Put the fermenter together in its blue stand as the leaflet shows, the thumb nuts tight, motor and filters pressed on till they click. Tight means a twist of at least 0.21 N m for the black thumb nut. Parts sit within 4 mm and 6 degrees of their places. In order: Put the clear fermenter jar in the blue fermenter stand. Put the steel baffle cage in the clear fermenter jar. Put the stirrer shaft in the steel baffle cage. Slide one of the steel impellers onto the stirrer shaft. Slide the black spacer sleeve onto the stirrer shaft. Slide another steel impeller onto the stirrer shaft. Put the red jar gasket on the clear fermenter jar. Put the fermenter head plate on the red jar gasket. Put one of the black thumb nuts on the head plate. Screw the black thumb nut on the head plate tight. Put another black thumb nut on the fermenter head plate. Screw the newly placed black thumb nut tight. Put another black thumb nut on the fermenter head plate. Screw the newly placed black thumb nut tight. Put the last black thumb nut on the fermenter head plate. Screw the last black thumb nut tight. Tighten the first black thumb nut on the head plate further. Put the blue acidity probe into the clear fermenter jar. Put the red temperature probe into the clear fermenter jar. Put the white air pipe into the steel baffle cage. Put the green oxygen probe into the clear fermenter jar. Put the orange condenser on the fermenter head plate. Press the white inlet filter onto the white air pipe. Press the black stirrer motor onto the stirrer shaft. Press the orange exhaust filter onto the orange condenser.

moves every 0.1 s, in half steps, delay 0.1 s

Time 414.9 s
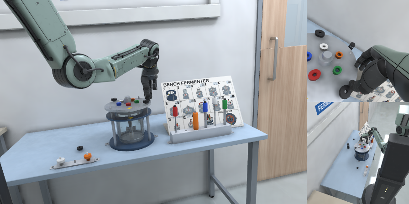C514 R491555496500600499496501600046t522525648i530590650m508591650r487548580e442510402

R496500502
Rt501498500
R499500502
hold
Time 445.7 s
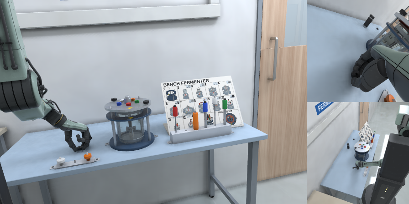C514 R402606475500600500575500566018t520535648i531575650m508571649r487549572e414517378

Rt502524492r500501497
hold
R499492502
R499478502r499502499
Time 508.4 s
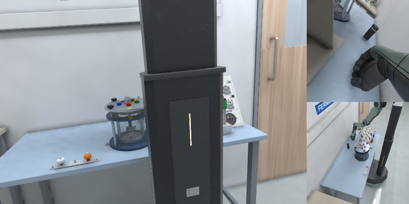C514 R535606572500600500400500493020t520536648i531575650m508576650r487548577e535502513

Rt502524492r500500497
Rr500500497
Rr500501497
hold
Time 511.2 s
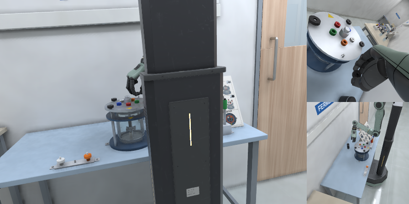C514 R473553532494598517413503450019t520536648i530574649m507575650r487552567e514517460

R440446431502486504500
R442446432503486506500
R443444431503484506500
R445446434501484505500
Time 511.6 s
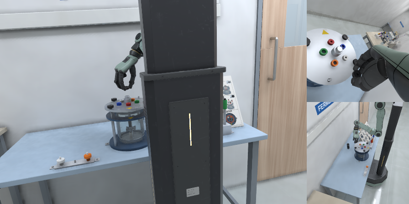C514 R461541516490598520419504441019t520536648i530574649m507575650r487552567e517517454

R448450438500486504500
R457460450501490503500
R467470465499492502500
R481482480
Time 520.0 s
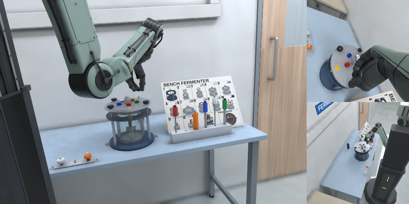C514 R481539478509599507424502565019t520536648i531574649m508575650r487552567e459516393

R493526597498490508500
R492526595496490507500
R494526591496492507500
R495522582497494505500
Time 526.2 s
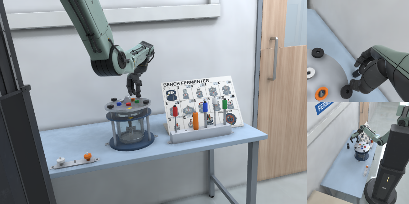C514 R473555527500600499447500585042t520529648i531590650m508591650r487548579e465505424

R489500443t499492501
R461502464t503492501
R444502493t507496501
R453502526500500500500t510501501
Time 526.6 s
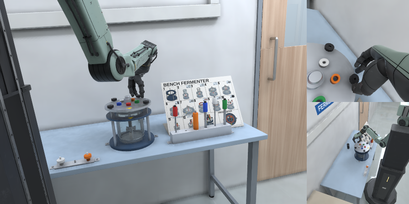C514 R474555518500600500446500584053t511518648i531590650m508591650r487548579e463509416

R476502551t508508500
R510500552t502511499
R542500535t497511499
R558500503t493505499
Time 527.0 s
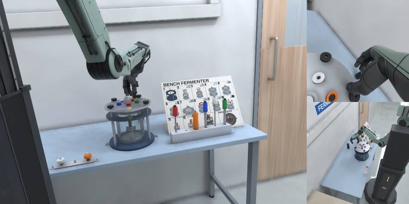C514 R468555525500600500447500585051t527520649i531590650m508591650r487548579e462507421

R553500472t492499500
R522502448t493493501
R490504441t497489502
R460504461t502489502
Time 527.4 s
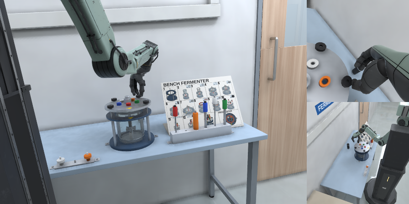C514 R477554523500600501447499585040t515531647i531590650m508591650r487548579e465507420

R443502486t508493502
R459502500t510500501
R482502504t508506500
Rt505506500
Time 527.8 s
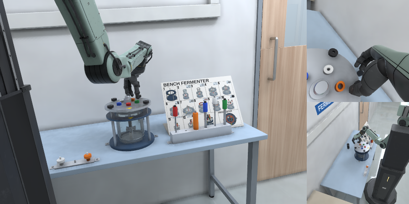C514 R469555518500600500446500584056t518515649i531590650m508591650r487548579e461510414

R505500499t501504500
R503498502t498502500
R493498524
R490500545
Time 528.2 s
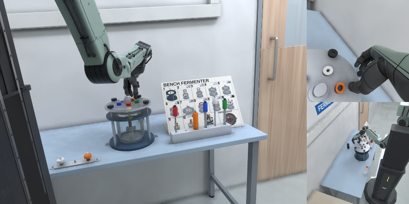C514 R469555518500600500446500584050t521521649i531590650m508591650r487548579e461510415

R513500549t497503499
R541500537t494504499
R555500504t492501499
R552502470t493497500
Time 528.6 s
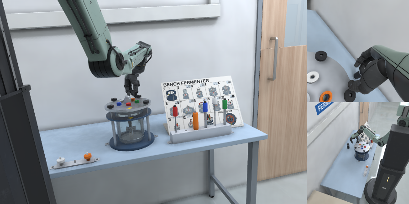C514 R470555527500600500447500585045t523526648i531590650m508591650r487548579e464505423

R522502448t496494500
R488500445t499492501
R460500466t502494501
R446502494t505497501
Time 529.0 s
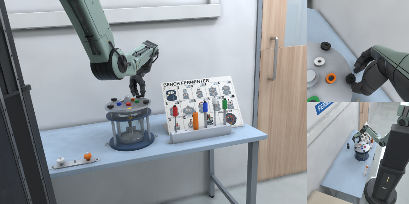C514 R476554519500600501446499584049t513522648i531590650m508591650r487548579e464508417

R455504527t507502501
R477502549t507508500
R510500552t502512500
R540500539t498511499
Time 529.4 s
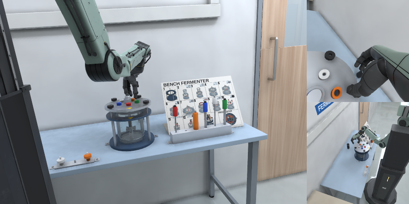C514 R467555522500600500447500585058t523513649i531590650m508591650r487548579e461508419

R556498507t492507499
R553500472t491500499
R522502448t493495500
R490502441t496490501
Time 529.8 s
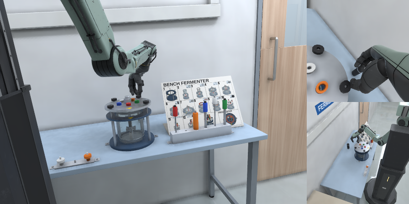C514 R476555525500600500447500585039t520532647i531590650m508591650r487548579e465506422

R460502461t501490502
R443504491t508493502
R453504526t511500501
R474502550t510507501
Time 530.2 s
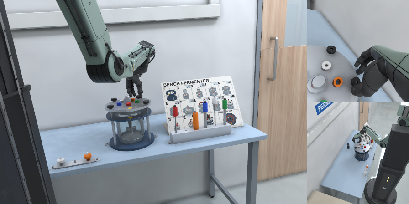C514 R471555518500600501446500584058t512513648i531590650m508591650r487548579e462509415

R507500552t505513500
R538498542t499518500
R552498514t491523499
R554498487t483524499
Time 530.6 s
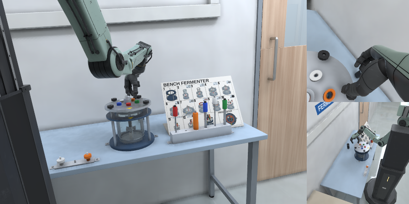C514 R470555525500600499447501585065t539506648i531590650m508591650r487548579e463506422

R533500470t475521499
R515500462t472513499
R518502464t471505499
R527502472t474496500
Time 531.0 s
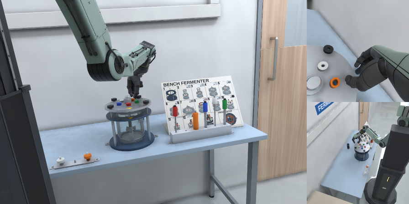C514 R473555518499600500448500585036t536535647i531590650m508591650r487548579e463509416

R527500485t475489500
R517502498t476490499
Rt499491501
Rt510493502
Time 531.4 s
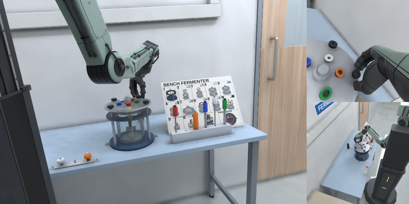C514 R478555514500600501447499585042t508529646i531590650m508591650r487548579e464510413

R494500499t513500502i499499500m500498500
Rt508505501i500496500m500495500
Rt503505500m500495500
Rt501504500i500496500m500495500
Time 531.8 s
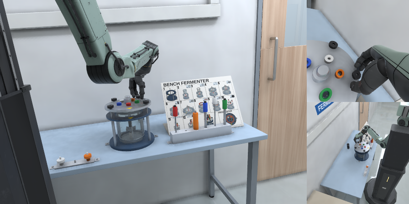C514 R477555514500600500447500584044t518526648i531588650m508589650r487548579e464510413

Rt500503500i500496500m500495500
R502502501t500503500i500496500m500495500
Rt500503500i500496500m500495500
Rt500504500i500496500m500495500
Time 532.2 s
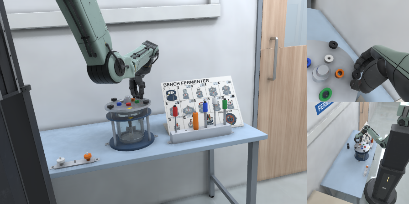C514 R477555514500600500446500584034t519529649i531583650m508582650r487548579e464510413

Rt500504500i500496500m500495500
R500502500t500505500i500496500m500495500
Rt500505500i500496500m500499500
Rt500505500i500496500
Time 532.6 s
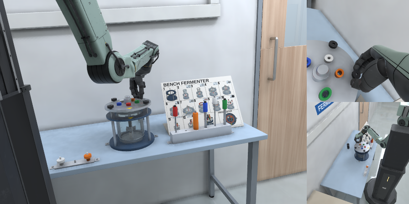C514 R477555514500600500446500584026t520532649i531578650m508577650r487548579e464510413

Rt500505500i500496500
Rt500506499i499498500m500496499
Rt502518495i498492498m499489496r500501498
Rt503529489i498486495m499484493r500500496
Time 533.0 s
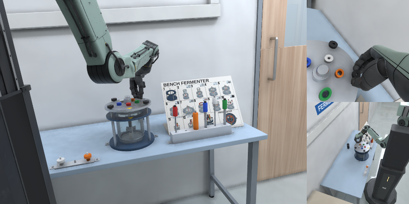C514 R477555514500600500446500584022t519535649i531576650m508577650r487548579e464510413

Rt504533487i498484494m499483492
Rt503533487i498483494m499482493r500500497
Rr500500497
Rr500500497
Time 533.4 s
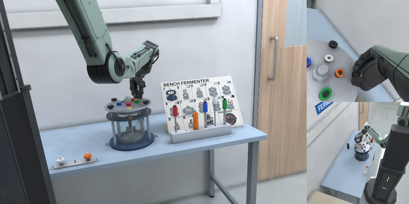C514 R477555514500600500446500584018t520537648i532574650m507575650r487549575e464510413

Rr500500497
Rr500501497
hold
Rr500501497
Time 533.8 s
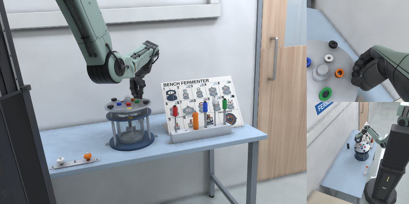C514 R477555514500600500447500585017t520537648i532574650m507574650r487549571e464510413

R500500500500502500500
R500500500500520500500
R500502500500538500500i496483494r500502499
R500502500500546500500
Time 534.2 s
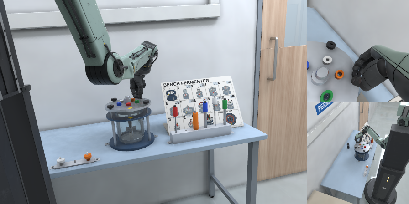C514 R477555514500600500456500590017t518537648i532574650m507574650r487550569e463510412

R500500500500544500500
R502500501501528498500
Rt509532487r500500499
R503500502500502500500
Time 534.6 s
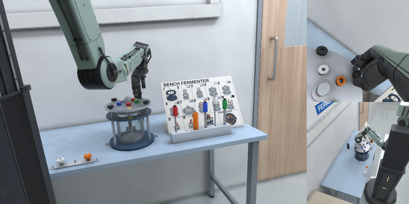C514 R477555514500600500480500598017t514538648i531573649m507575650r487552568e459513406

hold
R503500502500504500500t510533487
R503500502500520500500
R503500502500540500500
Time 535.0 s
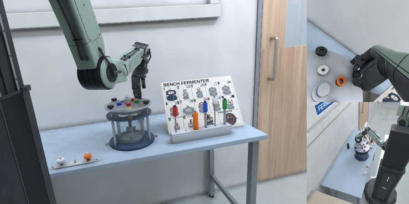C514 R477555514500600500483500598017t515537648i531573649m507574650r487552567e458513406

R504500500500548500500t511533487
R504500500500546500500
R504500500499528497500
hold
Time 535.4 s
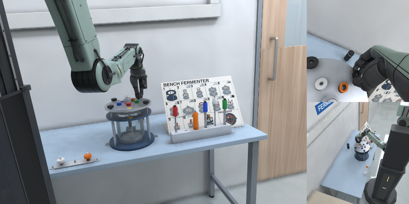C514 R477555514499600501514500599017t516537648i531573650m507574650r487552567e455514402

R504500500500502500500
hold
hold
R504500500498522499500t512533487m500483492
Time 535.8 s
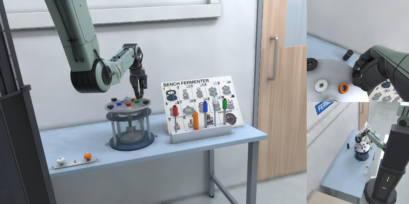C514 R477555514500600501516499599017t516537648i531573650m507574650r487552567e455514402

R504500500498542499500
R503500499500548500500
R503500499500546500500
R503500499500530500500
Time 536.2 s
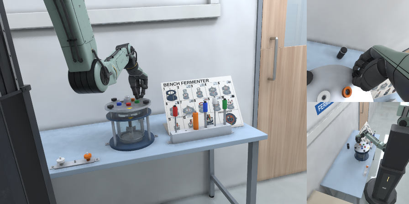C514 R477555514499600501543500590017t517537648i531573650m507574650r487552567e453514402

Rt512533487i496483493
hold
hold
R503500499498520499500
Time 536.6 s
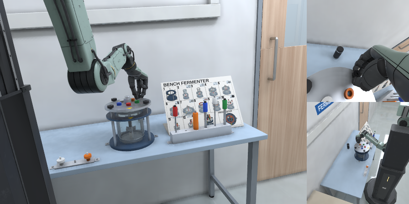C514 R477555514499600501550500586017t518537648i531574650m507574650r487552567e452514402

R503500499498542499500
R503500499500548500500
R503500499500546500500
R504500498498530499500
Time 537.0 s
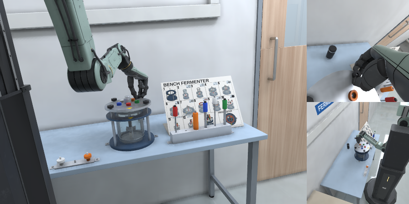C514 R477555515499600501572500569017t517537648i531573649m507574650r487552567e451514405

R504500498
hold
hold
R504500498500522500500
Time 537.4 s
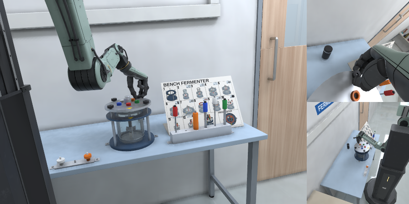C514 R477555515500600500578500563017t517537648i531573649m507574650r487552567e450513407

R504500498500542500500
R504500498498548499500t513534487m500484493
R504500498498546499500
R504500498500530500500
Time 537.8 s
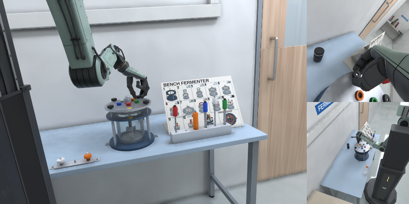C514 R477555515500600501592500539017t517537648i531573649m507574650r487552567e449511412

hold
hold
R504500498498522499500
R504500498498544499500
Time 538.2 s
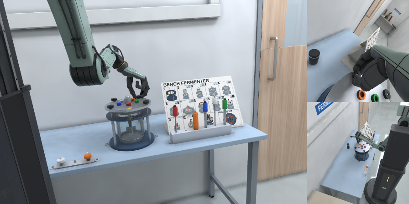C514 R477555515500600501596500529017t517537648i531573649m507574650r487552567e448510415

R504500498497550501500t515534486i497482493
R502500497497546501500
R502500497500530500500
hold
